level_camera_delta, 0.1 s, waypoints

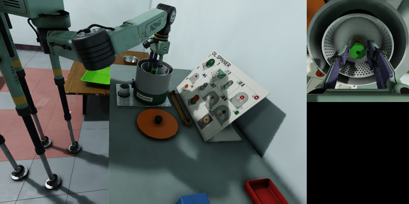R 68 344 733, 1 100 0, -54 0 84, 43. Base. Camera 505, 10 59 80, 98 -17 0

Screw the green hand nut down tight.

R500501500500500500481 B500500500
